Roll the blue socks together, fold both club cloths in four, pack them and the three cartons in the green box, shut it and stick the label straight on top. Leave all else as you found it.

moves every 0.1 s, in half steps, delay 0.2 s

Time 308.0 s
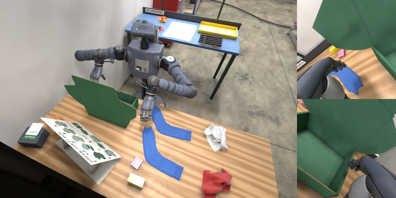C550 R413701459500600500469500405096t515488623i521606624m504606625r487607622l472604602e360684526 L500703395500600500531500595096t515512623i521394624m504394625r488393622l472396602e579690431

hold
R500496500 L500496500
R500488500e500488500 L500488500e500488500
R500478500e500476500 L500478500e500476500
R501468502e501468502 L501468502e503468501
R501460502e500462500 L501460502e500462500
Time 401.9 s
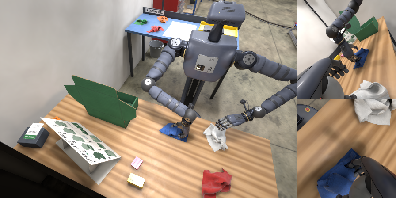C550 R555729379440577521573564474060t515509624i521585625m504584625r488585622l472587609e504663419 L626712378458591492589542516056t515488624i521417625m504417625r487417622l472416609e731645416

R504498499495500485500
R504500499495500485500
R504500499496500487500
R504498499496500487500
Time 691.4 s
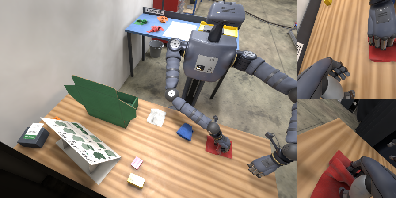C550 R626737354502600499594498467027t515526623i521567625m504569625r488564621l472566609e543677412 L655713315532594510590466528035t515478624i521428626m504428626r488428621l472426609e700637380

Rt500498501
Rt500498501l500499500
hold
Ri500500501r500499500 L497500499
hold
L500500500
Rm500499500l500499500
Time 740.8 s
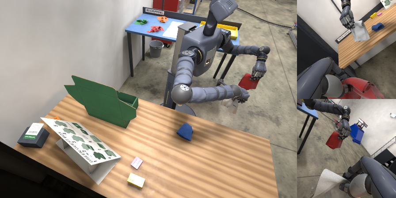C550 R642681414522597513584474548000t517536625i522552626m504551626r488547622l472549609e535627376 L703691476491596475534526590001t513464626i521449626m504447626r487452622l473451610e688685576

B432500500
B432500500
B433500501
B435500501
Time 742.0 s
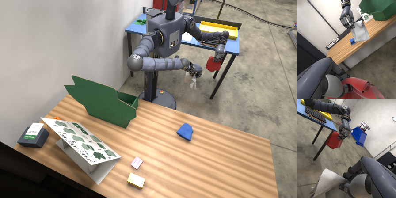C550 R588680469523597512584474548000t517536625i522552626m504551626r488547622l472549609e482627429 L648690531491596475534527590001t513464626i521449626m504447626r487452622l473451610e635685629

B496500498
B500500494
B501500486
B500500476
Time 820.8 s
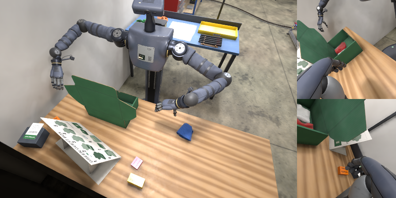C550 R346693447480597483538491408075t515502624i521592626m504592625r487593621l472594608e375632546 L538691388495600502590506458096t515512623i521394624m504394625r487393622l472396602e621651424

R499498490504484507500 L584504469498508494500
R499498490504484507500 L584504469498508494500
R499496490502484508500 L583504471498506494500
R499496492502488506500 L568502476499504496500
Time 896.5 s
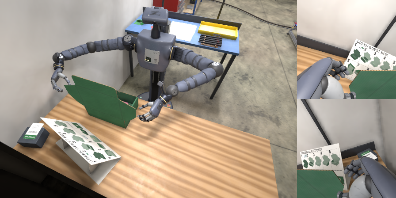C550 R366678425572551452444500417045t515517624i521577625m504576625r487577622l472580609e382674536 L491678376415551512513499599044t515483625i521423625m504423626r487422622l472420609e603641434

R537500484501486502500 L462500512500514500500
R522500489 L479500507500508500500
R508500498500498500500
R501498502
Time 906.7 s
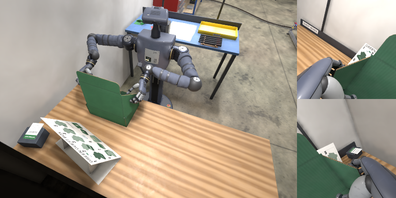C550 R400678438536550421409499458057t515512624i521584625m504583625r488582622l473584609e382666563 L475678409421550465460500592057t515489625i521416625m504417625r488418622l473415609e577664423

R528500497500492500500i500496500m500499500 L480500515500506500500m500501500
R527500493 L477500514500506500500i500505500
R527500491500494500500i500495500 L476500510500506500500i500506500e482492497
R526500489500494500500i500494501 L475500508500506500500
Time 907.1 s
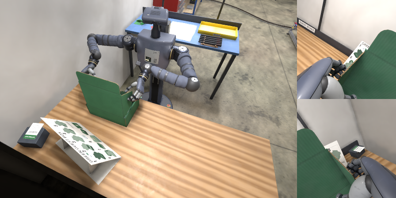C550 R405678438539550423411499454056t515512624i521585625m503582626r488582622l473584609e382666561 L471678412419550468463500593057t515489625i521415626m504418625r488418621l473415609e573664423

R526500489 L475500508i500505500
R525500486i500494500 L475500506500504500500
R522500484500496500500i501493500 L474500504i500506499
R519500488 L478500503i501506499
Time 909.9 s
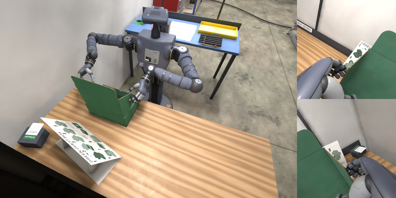C550 R400678439542550424413499451055t515512624i521582625m504582626r488582622l473584609e383665565 L475678409418550471467500594055t515489625i521418625m504418625r488418621l473415609e581667424

R516498499500498500500 L487498511500502500500
R521498500 L485498513500504500500
R523500499500496500500 L485500513500504500500
R523502501500496500500i500499501 L486502515500504500500i500501501
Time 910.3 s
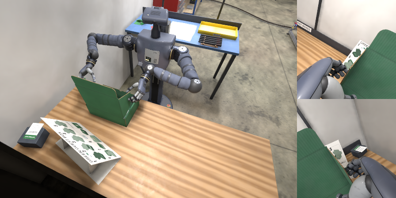C550 R403678438543550425413499450055t515512624i521583625m504582626r488582622l473584609e382665564 L473678411418550472468500595055t515489625i521418625m504418625r488418621l473415609e578668424

R523504505500496500500 L489504518500504500500
R518508511500496500500i501498501 L494508521500504500500
R515510514500496500500 L499510521500504500500
R511510515502496499500i500497500 L502512520500504500500i500502500
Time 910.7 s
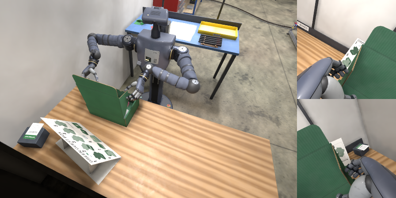C550 R408679440545550426415499448056t515512624i521583626m504582626r488582622l473584609e382665564 L470679415417550475471500596056t515489625i521417626m504418625r488418621l473415609e576669423

R509512516502494499500 L506512517500506500500e509502501
R507514517500494500500i500497499 L507514517500506500500i500502499e513500502
R506514519500494500500 L509512516500506500500
R506512519500494500500 L509512516500506500500
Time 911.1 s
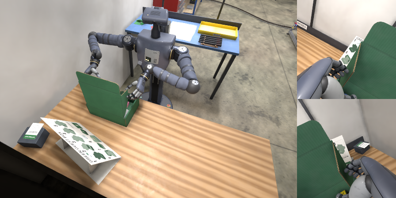C550 R410681443548550428417500445055t515512624i521581626m504582626r488582622l473584609e383663568 L471682419416550478475500597055t515489625i521418626m504418625r488418621l473415609e577670424

R506514517500494500500 L507516517502506499500i501502500
R505516515500494500500e506498519 L507516515
R503516516500494500500i499500500 L507516515500504500500
R505514515500494500500 L507516515500506500500i500501500
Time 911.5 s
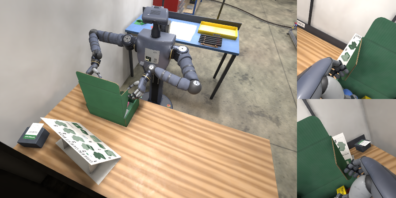C550 R411685447551550430419500441054t515512624i521581625m504582626r488582622l473584609e385661573 L473685423416550481478500598055t515489625i522419625m504418625r488418621l473415609e580672424

R505514515500496500500 L507514515500506500500
R505518515500496500500 L509516514500506500500e514506504
R502518514500494500500 L508518512500506500500i499500500e516504503
R502518514500494500500i501501500 L507518510500504500500e513504502
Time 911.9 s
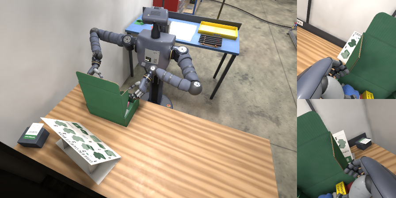C550 R412688451553550432421500438055t515512624i520581625m504582626r488582622l473584609e386659576 L475688426415550485482500598054t515489625i522420625m504418625r488418621l473415609e582674425

R502518514500496500500 L507518510500504500500i500499500
R502516512500496500500 L507516510500506500500i500499500
R501514510500496500500 L507514508
R501510508 L504510507500502500500
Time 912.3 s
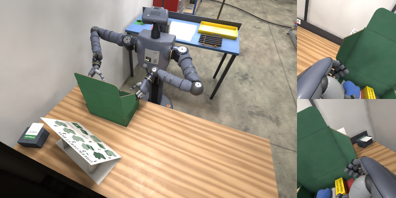C550 R413692454556550434424500435055t515512624i521582625m504582626r488582622l473584609e387657579 L476692429414550488486500599055t515489625i521419625m504418625r488418621l473415609e586676426

R501506504500498500500 L501506504
hold
hold
hold
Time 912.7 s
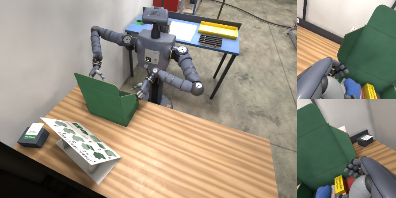C550 R413694455557550435425500434055t515512624i521582625m504582626r488582622l473584609e388657580 L477694430414550489487500599055t515489625i521419625m504418625r488418621l473415609e586677426

R500496500 L500496500
R500488500e500490500 L500486500e502486499
R500474500e500476500 L500474500e503472501
R500462500e500462500 L500462500e503460501
R500452500e500452500 L503454501e502454499
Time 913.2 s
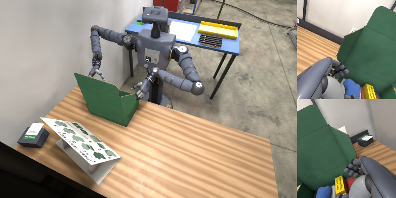C550 R413690455557550435425500434055t515512624i521582625m504582626r488582622l473584609e388654580 L477690430414550489487500599055t515489625i521419625m504418625r488418621l473415609e586674426

R500444500e501452502 L503444501e499450498
R500450500e501456502 L500448500e499454498
R500454500500500500500e501458502 L498454501e500458500
R500458500e500458500 L500460500e500458500
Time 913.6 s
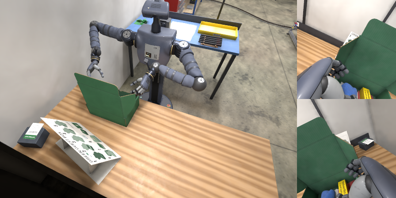C550 R413679455557550435425499434055t515512624i521582625m504582626r488582622l473584609e388644580 L477679430414550489487500599055t515489625i521419625m504418625r488418621l473415609e586663426

R500460500e500460500 L500460500e502460499
R500460500e500460500 L500458500e502460499
R500456500e500456500 L500458500e500458500
R500458500e500456500 L500458500e502456499
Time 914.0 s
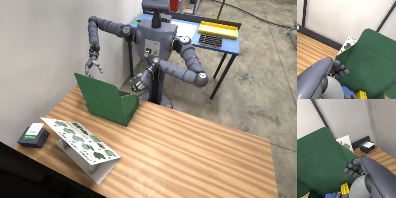C550 R413671455557550435425500434055t515512624i521582625m504582626r488582622l473584609e388637580 L477671430414550489487500599055t515489625i521419625m504418625r488418621l473415609e586656426

R500456500e500456500 L500456500e502456499
R502460499e500458500 L500460500e503458501
R501470502e499462498 L500472500e503464501
R500484500e500476500 L500486500
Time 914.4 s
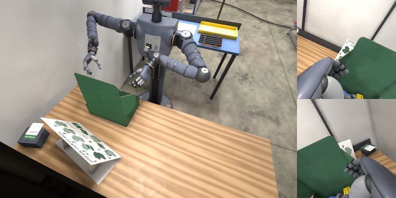C550 R413661455557550435425500434055t515512624i521582625m504582626r488582622l473584609e388625580 L477660430414550489487500599055t515489625i521419625m504418625r488418621l473415609e586644426

R500496500
hold
L500496500
hold
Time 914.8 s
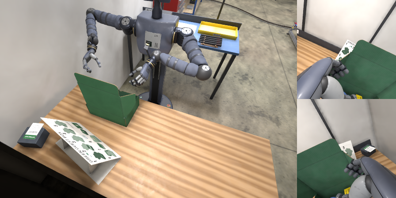C550 R413659455557550435425500434055t515512624i521582625m504582626r488582622l473584609e388622580 L477659430414550489487500599055t515489625i521419625m504418625r488418621l473415609e586642426

hold
R492502501500502500500t500501500i500499500m500499499r500495500l500495500 L509504495500498500500t500496500i500505500m500505500r500505500l500505500
R482508502500506500500t500506500i500497500m501498499 L515508489500494500500
R472512505500508500500t500503500m500496500r500497500 L524512484501492502500t500495500i500504500m500504500
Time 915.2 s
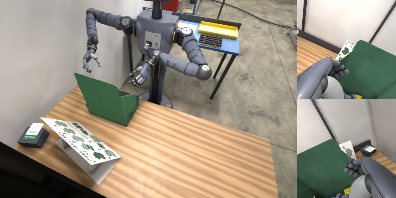C550 R412659455557550434424500435055t515512624i521582625m504581625r488581622l473583609e388622580 L477659429414550488487500599054t515488625i521419625m504419625r488418621l473416609e587642426

R466516507499510498500t500504500m500499500r500499500 L531516479501490502500t500496499m500501500
R464518505499512498500t501510499i499494500m500497500 L533518479500488500500t500498500e530532515
R462518506500512500500t500502500i500499500m500499500 L533518479498488501500
R462518506500512500500t500508499i500495500m500497500 L533520479498488501500
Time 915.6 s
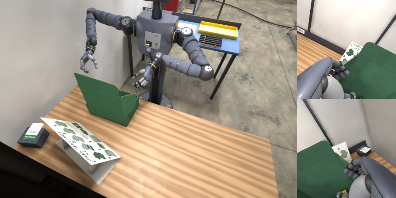C550 R405662456552549430420500441046t515517624i521578625m504579625r488578622l473580609e389622581 L484662425415550482479500598044t515483624i521423625m504423625r488423621l473420609e593646429

R462518506498512501500t499496500i500501500m500499500 L532518477501488502500
R462518506498512501500 L532518477501488502500
R462518506500512500500 L531518478500488500500
R465520501499514498500 L526522477500488500500
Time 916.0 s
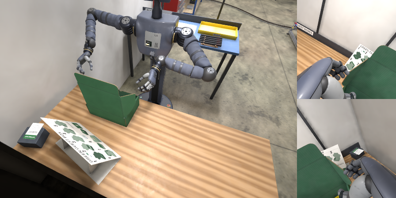C550 R396666457545549425415500448042t515519624i521576625m504576625r488578622l473580609e389623582 L491666420416549474471500596045t515483625i521423625m504423625r488423621l473420609e599650432

R470522493499516498500 L517522474499486503500e504530513
R484522478500516500500 L496522476499484503500e480550509
R500524466500516500500 L478522478500482500500e454554502
R507524462498518501500 L469522476500482500500e447546498
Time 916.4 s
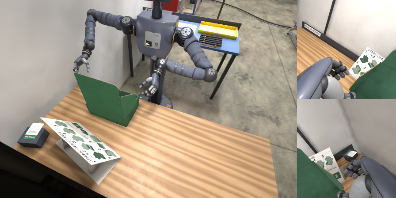C550 R390671455537548421409500458044t514517624i521577625m504577625r488578622l473580609e387626579 L494671414419548465461500592045t515483625i521423625m504423625r488423621l473420609e600656435

R509520462497518499500 L467522477499484503500e446540501
R510516461497514499500 L467516477499486503500e449540504
R508510460500510500500 L467510477500490500500e453530503
R507506458500506500500 L467506475500492500500e457514497
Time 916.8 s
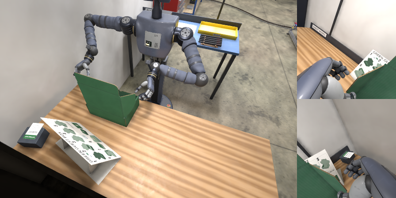C550 R391676446527547416405500469044t514517624i521577625m504577625r488578622l473580609e383631568 L487676408424547456450500586045t515483625i521423625m504423625r488423621l473420609e588666435

R509502457500504500500 L465504476e458502495
R507502464500504500500 L470502480500496500500
R505502475 L481500485
R503500489500502500500 L491498492
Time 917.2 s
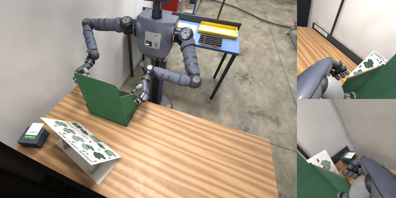C550 R392677437524547415404500473044t514517624i521577625m504577625r488578622l473580609e381634558 L480677403426547452446500584045t515483625i521423625m504423625r488423621l473420609e579668434

hold
hold
hold
hold
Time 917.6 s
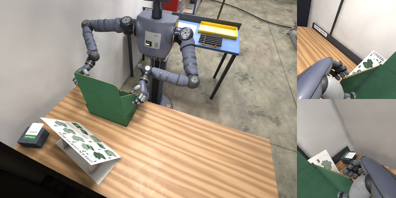C550 R393677435523547415403500474044t514517624i521577625m504577625r488578622l473580609e381635556 L479677402426547452446500584045t515483625i521423625m504423625r488423621l473420609e578668434

hold
Rt501505500i500495500m500495500r500495500l500494500 Lt500495500i500505500m500505500r500505500l500505500
hold
Ri500495500r500495500l500494500 Lt500495500i500505500m500505500l500505500
Rt500503500i500495500m500495500r500495500l500495500 Lt500495500i500505500m500505500r500504500l500505500
Rt500503500i500495500r500495500l500495500 Lt500495500i500505500m500505500r499504500l500505500
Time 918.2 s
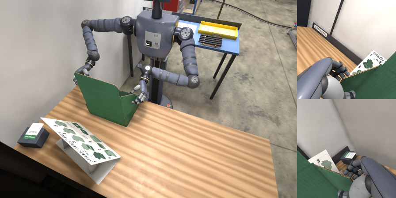C550 R393677436523547415403500474035t515522624i521572625m504572625r488573622l473574609e381635556 L479677402426547452446500584036t515479625i521428625m504428625r488427621l473425609e578668434

Ri500495500m500495500r500495500l500495500 Lt500495500i500505500m500505500r499504500l500505500
Rt500503500i500495500m500495500r500495500l500495500 Lt500495500i500505500m500505500r500504500l500505500
Rt500503500i500495500m500495500r500495500l500495500 Lt500494500i500505500m500505500r500504500l500505500
Rt500503500i500495500m500495500r500495500l500495500 Lt500495500i500505500m500505500r500504500l500505500
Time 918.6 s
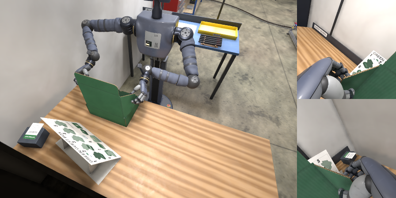C550 R393677436523547415403500474027t515524624i521566625m504566625r488567622l472568609e381635556 L479677402426547452446500584024t515473625i521434625m504434625r487432621l473431609e578668434

Rt500504500i500495500m500495500r500495500l500495500 Lt500495500i500505500m500505500r500504500l500505500
Rt500504500i500495500m500495500r500495500l500495500 Lt500494500i500505500m500505500r500504500l500505500
Rt500504500i500495500m500495500r500495500l500495500 Lt500494500i500505500m500505500r500504500l500505500
Rt500504500i500495500m500495500r500495500l500495500 Lt500494500i500505500m500505500r500504500l500505500
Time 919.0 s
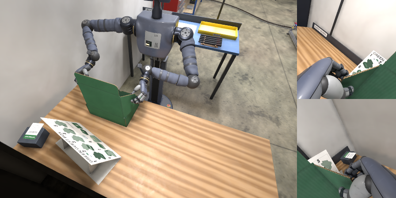C550 R393677436523547415403500474017t515528624i521560625m504560625r488561622l472562609e381635556 L479677402426547452446500584012t515467625i521440625m504440625r487437621l473437609e578668434

Rt500504500i500495500m500495500r500495500l500495500 Lt500494500i500505500m500505500r500504500l500505500
Rt500504500i500495500m500495500r500495500l500495500 Lt500494500i500505500m500505500r500504500l500505500
Rt500504500i500495500m500495500r500495500l500496500 Li500506500m500505500r500504500l500505500
Rt499504500i500496500m500496500r500496500 Lt500492497i500503498m500501499r500509500l500505500
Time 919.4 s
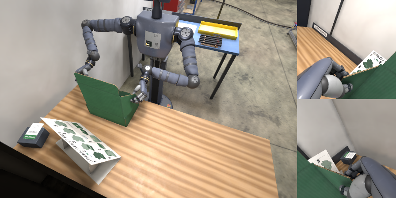C550 R393677436523547415403500474008t516532624i521555626m504555625r488556622l472556609e381635556 L479677402426547452446500584001t515461625i521445626m504445626r487441621l473442609e578668434

Rt499504500 Lt501485494i499506497m500502498
Lt502480491i499508495m500503497
Rt501506498i500495498m500498499r500495500l500496500 Lt502482492r501503499
Rt501512496i499492497m500497498 Lt502482493i500510497m501505498r501504498l500502500
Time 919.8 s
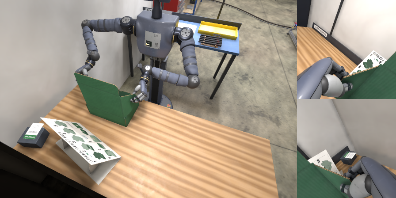C550 R393677436523547415403500474001t515535625i521552626m504551626r488551622l472553609e381635556 L479677402426547452446500584000t515460625i521446625m504446625r487447622l473448609e578668434

Rt502517493i499489495m501495497 Li500509497
Ri499490496r500497498
Rt502517494i499490496r500496498 Lr501503499
hold
hold
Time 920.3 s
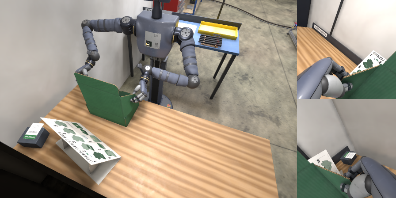C550 R393677435523547415403500474000t515537624i520550625m505550625r487548622l472549609e381635556 L479677402426547452446500584000t515460625i521446625m505447625r488448622l473449609e578668434

hold
R505500503500504500500 L497500505501496502500
R511500503500506500500 L494500508499492503500e480520509
R515500501498510501500 L489500512499490503500e469528514
R519500500497514499500 L486500515499488503500e461528515
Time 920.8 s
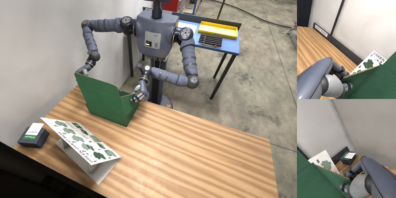C550 R394677436521547414403500476000t515537624i520551626m505550625r487548622l472549609e381636555 L478677402427546450443500582000t516460625i521446625m505447625r488448622l473450609e576669435

R523500501497514499500 L484500516499486503500e456526514
R523500499497512499500 L483500514499486503500e455526517
R522500497497512499500 L483500512499486503500e456524519
R522500497498512501500 L482500514499488503500e458522520
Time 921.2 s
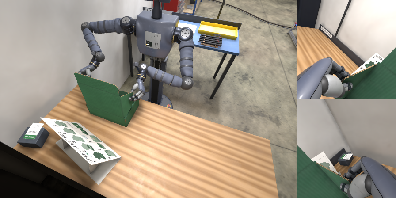C550 R398677436512545411401500486000t516537624i520551626m505550625r487547622l472549609e381638550 L475677405432545442435500576000t516459625i521446626m505447625r488449622l473450609e567675438

R525502498498510501500 L482500514498490501500e460520519
R527504498497508499500 L484502516497490503500i499511496r500501499e464520520
R525504500497506499500 L485504518497492503500e471520522
R524506503496504499500t500516494m500495498 L487506519499496503500e480520521
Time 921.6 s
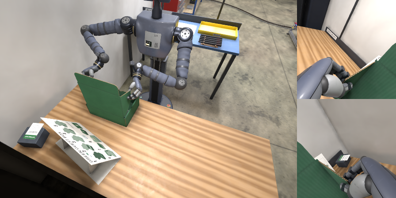C550 R401677435503543410400500496000t516537624i520553626m505551625r487546622l472549609e381641543 L472677408437543435428500570000t516459624i521444626m505446625r488449621l473450609e558680442

R521510508e503520497 L493508519499500503500e492520520
R518512511e503522510 L498512520e500522519
R516514512499496498500e504520513 L498512520499504503500e504522520
R516516512497494497500e505518515 L498514520e507522521
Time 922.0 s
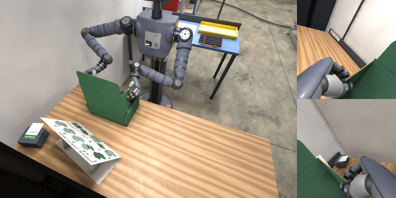C550 R404678437499541409400499500000t516538624i520554626m504552626r487547622l472549609e382645542 L472679411440541432425501567000t516459624i522443626m505445626r488449621l473450609e556684447

R516516512497494497500e504520520 L500514519499506503500e509522520
R514518512e506522519 L500516519t500484494m500507497r500501500e511522522
R514518512499494498500t499515495i499486495m500493497e507522521 L499518517501504502500e509520522
R514518510499494496500e507520521 L499518517501504504500e509520522
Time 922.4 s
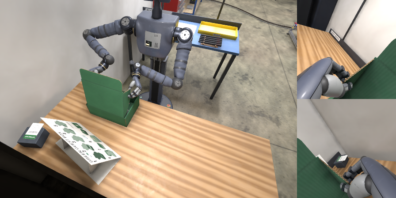C550 R405680440499539408400499500000t516538624i521554627m504552626r487547622l472549609e383649544 L473681414439539431426501567000t516458624i522443627m505444626r488449621l473450609e556688450

R511516509499494496500e506516517 L498516513501506502500e509520520
R510514505e504510513 L497512509501506502500e508516518
Le506510511
hold
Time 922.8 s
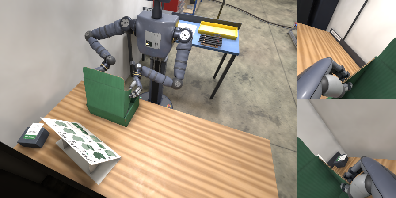C550 R406683443499536407400499500001t514538624i520555627m504553626r487548622l472549609e385654548 L474683417438537430425501567000t516458624i522442627m504444626r488448622l473450609e558693456

hold
L494504502
hold
R508510499 L496508506
R509514503501496497500e505510509 L495512510502504499500e504512518
R513518506e509518514 L496516514e505518528
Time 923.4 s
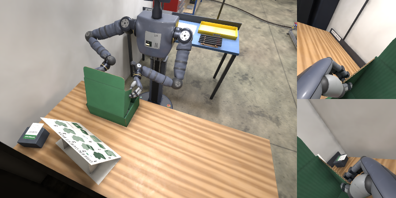C550 R407683443499536407400499500001t514538624i520555627m504553626r487548622l472549609e385654549 L474684417438536430425500566000t516458624i522442627m504444626r488448622l473450609e558693456

R515522508499496496500t502514495i500484494m501492496e509522516 L497520516501504502500e506518525
R513524508e510522518 L497522516e510514518
R513524508e509518520 L498522513e511512513
R513522508501494497500e509518520 L498524513503506501500t502485494i498515494m500509495r500502499e512512517
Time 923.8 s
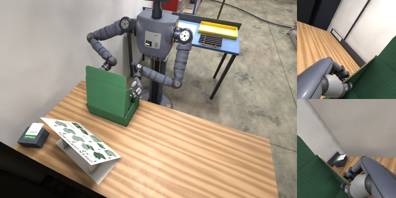C550 R408686446498534406400499502001t515538624i522555627m504553627r487547622l472549609e387660552 L474687420439534429425501566000t515458624i522442627m504444626r488448622l473450609e559697462

R513524508499494498500e511518522 L500524513501506502500e513514521
R509524508499494498500e511518522 L500524513e514514523
R509524508e512518524 L500526513503506501500e514514523
R508524506501494497500e514518523 L499526511501504502500e514512518
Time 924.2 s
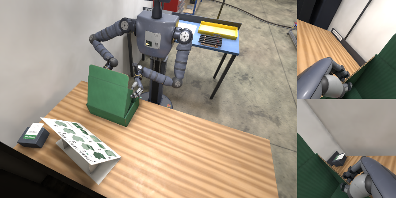C550 R409690448498533406400499501001t515538624i523555627m504552626r487547622l472549609e389663554 L475690422438533429425501566000t516458624i522442626m504444626r487448622l473450609e560699465

R508526506499494496500e514518523 L501526510t501486495m501508496
R508526506m500491496e514518525 L501526510503506501500
R508526504501494497500e516518524 L502524508503506501500
R506522504e513512521 L502522506
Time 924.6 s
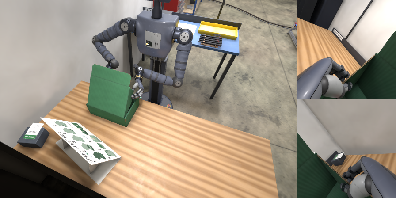C550 R410694451498531405400499501001t515538624i523555627m504552626r487547622l472549609e393670560 L476695424437531428425501566000t516458624i522442626m504445626r487449622l473450609e563702469

R505518503501494497500e507506517 L499518504501504502500
Re503502510 Li498515494
hold
L498506501504504499500
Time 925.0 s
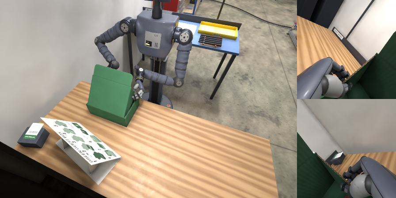C550 R410697452499530405400499501001t515537624i523554627m504552626r487547622l472549609e396673564 L477697425437529428425500566000t516459624i521443626m504445626r487448622l473450609e564702470

R505506496
Rt501511497i498488496m501494497
Rt500504499i499496499m500498499r500499500
R503504497t500499500i500501500m500501500r500501500l500501500e502500508 L498504501502502499500
Rt500498500i500502500m500502500r500502500l500503500e506504511 L498504501502500499500
R501504497t500497500i501506501m500503500r500503500l500504500 L498504501502498499500
